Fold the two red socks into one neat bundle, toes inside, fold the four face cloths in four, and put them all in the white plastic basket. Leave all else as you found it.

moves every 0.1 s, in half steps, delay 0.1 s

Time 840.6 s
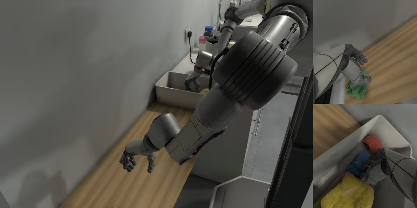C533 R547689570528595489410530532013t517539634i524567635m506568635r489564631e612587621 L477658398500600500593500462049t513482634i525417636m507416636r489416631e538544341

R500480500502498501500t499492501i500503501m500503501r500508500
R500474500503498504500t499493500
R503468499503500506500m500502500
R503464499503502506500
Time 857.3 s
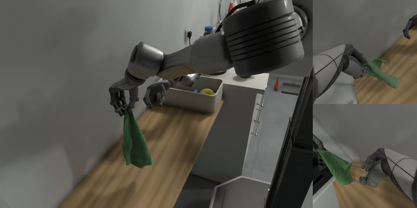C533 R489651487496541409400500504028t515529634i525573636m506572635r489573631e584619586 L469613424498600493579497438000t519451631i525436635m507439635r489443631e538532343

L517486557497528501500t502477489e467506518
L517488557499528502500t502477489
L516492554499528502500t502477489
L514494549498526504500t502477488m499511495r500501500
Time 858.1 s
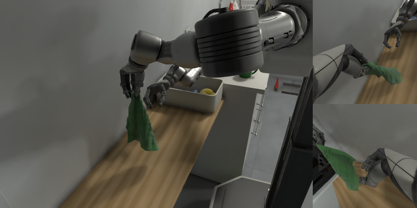C533 R489651487496541409400500504028t515529634i525573636m506572635r489573631e584619586 L473610442493599492554497416000t519450631i525435636m506439635r489444631e529534349

Lt502477488
Lt502477488
Lt502477488
Lt502477488
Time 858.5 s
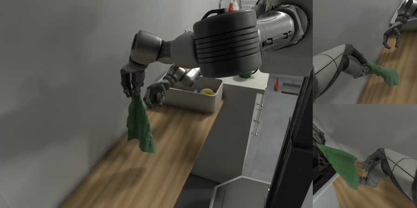C533 R489651487496541409400500504028t515529634i525573636m506572635r489573631e584619586 L474610442493599492554497416000t519450631i524435636m506439635r489444631e529535349

Lt502477488
Lt502477488
Lt502477488
Lt502477488
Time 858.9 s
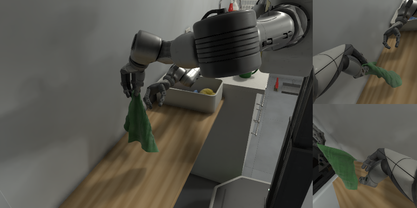C533 R489651487496541409400500504028t515529634i525573636m506572635r489573631e584619586 L473610442493599492554497416000t519450631i524435636m506439635r489444631e529535349

Lt502477488
Lt502477488
Lt502477488
Lt502477488
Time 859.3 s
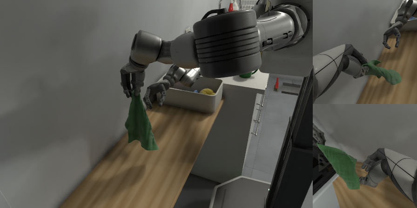C533 R489651487496541409400500504028t515529634i525573636m506572635r489573631e584619586 L473610442493599492554497416000t519450631i524435636m506439635r489444631e529535349

Lt502477488
Lt502477488
Lt502477488
Lt502477488
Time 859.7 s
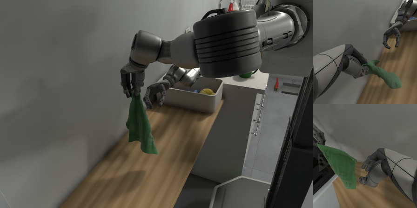C533 R489651487496541409400500504028t515529634i525573636m506572635r489573631e584619586 L473610442493599492554497416000t519450631i524435636m506439635r489444631e529535349

Lt502477488
Lt502477488
Lt502477488
Lt502477488
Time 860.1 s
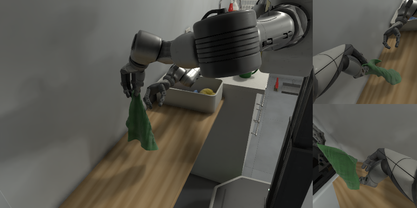C533 R489651487496541409400500504028t515529634i525573636m506572635r489573631e584619586 L473610442493599492554497416000t519450631i524435636m506439635r489444631e529535349

Lt502477488
Lt502477488
Lt502477488
Lt502477488
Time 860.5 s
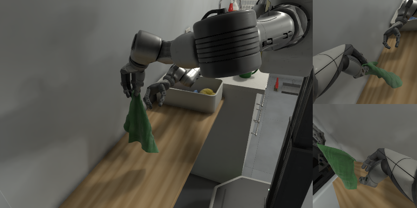C533 R489651487496541409400500504028t515529634i525573636m506572635r489573631e584619586 L473610442493599492554497416000t519450631i524435636m506439635r489444631e529535349

Lt502477488
Lt502477488
Lt502477488
Lt502477488
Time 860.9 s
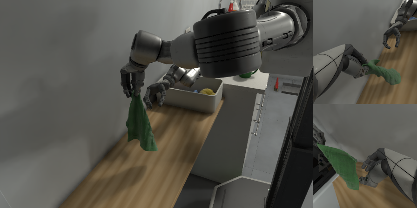C533 R489651487496541409400500504028t515529634i525573636m506572635r489573631e584619586 L473610442493599492554497416000t519450631i524435636m506439635r489444631e529535349

Lt502477488
Lt502477488
Lt502477488
Lt502477488
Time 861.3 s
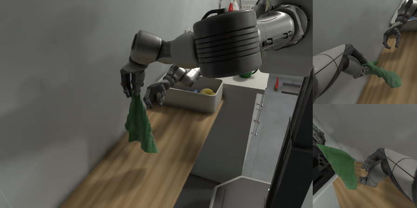C533 R489651487496541409400500504028t515529634i525573636m506572635r489573631e584619586 L473610442493599492554497416000t519450631i524435636m506439635r489444631e529535349

Lt502477488
Lt502477488
Lt502477488
Lt502477488
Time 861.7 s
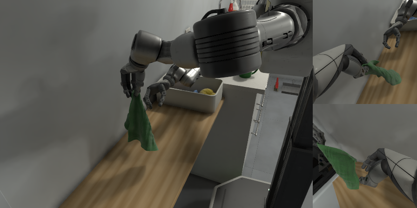C533 R489651487496541409400500504028t515529634i525573636m506572635r489573631e584619586 L473610442493599492554497416000t519450631i524435636m506439635r489444631e529535349

Lt502477488
Lt502477488
Lt502477488
Lt502477488
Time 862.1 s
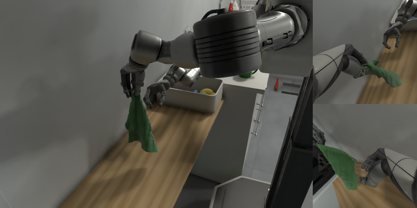C533 R489651487496541409400500504028t515529634i525573636m506572635r489573631e584619586 L473610442493599492554497416000t519450631i524435636m506439635r489444631e529535349

Lt502477488
Lt502477488
Lt502477488
Lt502477488
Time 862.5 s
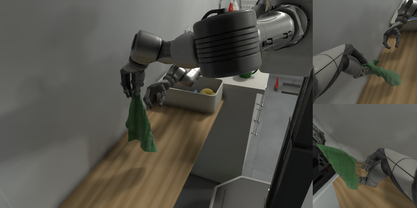C533 R489651487496541409400500504028t515529634i525573636m506572635r489573631e584619586 L473610442493599492554497416000t519450631i524435636m506439635r489444631e529535349

Lt502477488
Lt502477488
Lt502477488
Lt502477488
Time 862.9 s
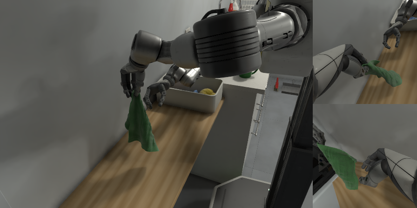C533 R489651487496541409400500504028t515529634i525573636m506572635r489573631e584619586 L473610442493599492554497416000t519450631i524435636m506439635r489444631e529535349

Lt502477488
Lt502477488
Lt502477488
Lt502477488
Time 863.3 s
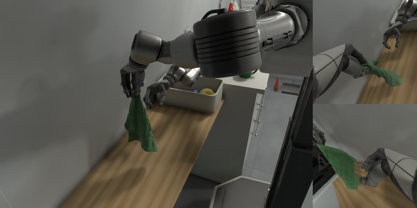C533 R489651487496541409400500504028t515529634i525573636m506572635r489573631e584619586 L473610442493599492554497416000t519450631i524435636m506439635r489444631e529535349

Lt502477488
Lt502477488
Lt502477488
Lt502477488
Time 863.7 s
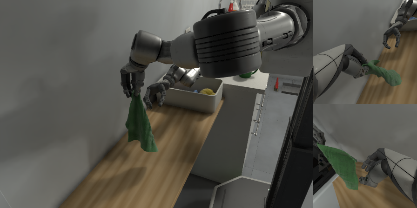C533 R489651487496541409400500504028t515529634i525573636m506572635r489573631e584619586 L473610442493599492554497416000t519450631i524435636m506439635r489444631e529535349

Lt502477488
Lt502477488
Lt502477488
Lt502477488
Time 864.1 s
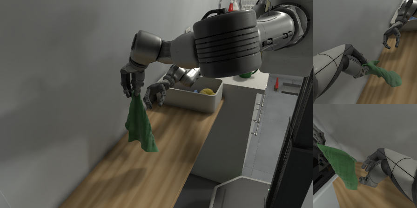C533 R489651487496541409400500504028t515529634i525573636m506572635r489573631e584619586 L473610442493599492554497416000t519450631i524435636m506439635r489444631e529535349

Lt502477488
Lt502477488
Lt502477488
Lt502477488
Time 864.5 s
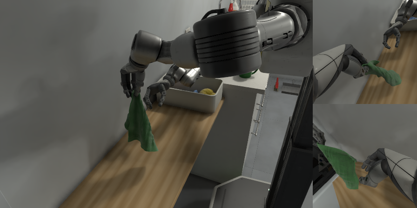C533 R489651487496541409400500504028t515529634i525573636m506572635r489573631e584619586 L473610442493599492554497416000t519450631i524435636m506439635r489444631e529535349

Lt502477488
Lt502477488
Lt502477488
Lt502477488
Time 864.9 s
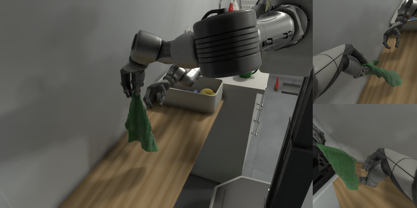C533 R489651487496541409400500504028t515529634i525573636m506572635r489573631e584619586 L473610442493599492554497416000t519450631i524435636m506439635r489444631e529535349

Lt502477488
Lt502477488
Lt502477488
Lt502477488
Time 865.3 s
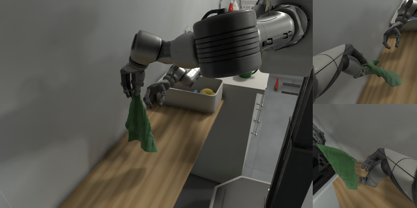C533 R489651487496541409400500504028t515529634i525573636m506572635r489573631e584619586 L473610442493599492554497416000t519450631i524435636m506439635r489444631e529535349

Lt502477488
Lt502477488
Lt502477488
Lt502477488
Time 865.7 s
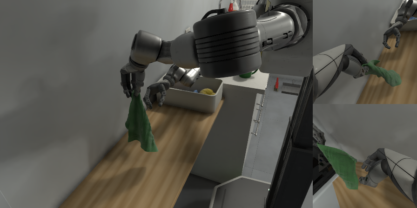C533 R489651487496541409400500504028t515529634i525573636m506572635r489573631e584619586 L473610442493599492554497416000t519450631i524435636m506439635r489444631e529535349

Lt502477488
Lt502477488
Lt502477488
Lt502477488
Lt502477488
R501498498500502500500 L505496503500498500500t502477488
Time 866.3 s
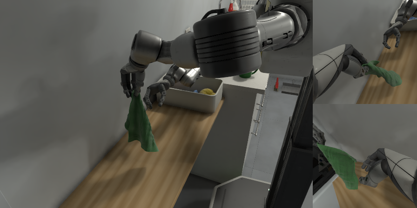C533 R489651487496541409400500504028t515529634i525573636m506572635r489573631e584619586 L473610442493599492554497416000t519450631i524435636m506439635r489444631e529535349

R499496497 L507496504500494500500t502477488
R497494496500504500500 L510498503500492500500t502477488
R494494494498506499500 L511498504500488500500t502477488
R493494492497508501500 L512498507500486500500t502477488
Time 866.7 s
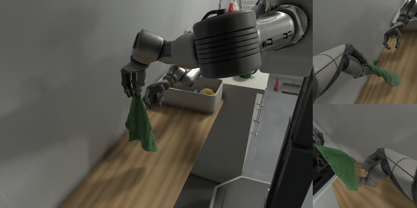C533 R487650486494540409400500507028t515529634i525573636m506572635r489573631e585621584 L475610443494599491559497419000t519450631i524435636m506439635r489444631e529535349

R493494492497508501500 L512498507500484500500t502477488
R490494492499508502500 L512498507499484502500t502477488
R490494492497508501500 L512498507499484502500t502477488
R490494492497508501500 L515498506500484500500t502477488
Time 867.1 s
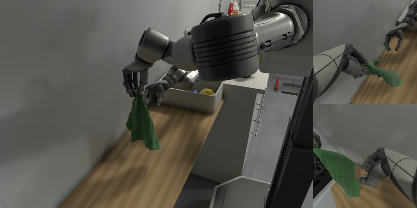C533 R485650484488539409401500512028t515529634i525573636m506572635r489573631e586625579 L477610444494599490568497426000t519450631i524435636m506439635r489444631e528537349

R491494491498508499500e499514477 L513498505500484500500t502477488
R491494491500508500500e499514477 L513498505500484500500t502477488
R491494491499508502500e503516474 L512498507500484500500t502477488
R491494491497508501500e505516471 L512498507500484500500t502477488
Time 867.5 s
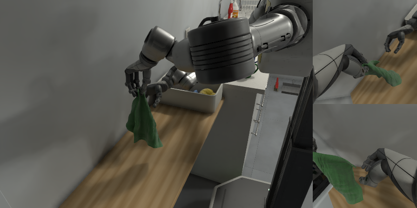C533 R482649482483538409402500518028t515529634i525573636m506572635r489573631e587628574 L479610445496599490576497435000t519450631i524435636m506439635r489444631e526538350

R490494492497510501500e504516472 L513498509500486500500t502477488
R493494492497508501500e504516472 L514498517497490501500t502477488e480560507
R492494493499508502500e503514474 L512498511497488501500t502477488e488618500
R493494492499506502500e501512473 L511498517498490504500t502477488e488684514
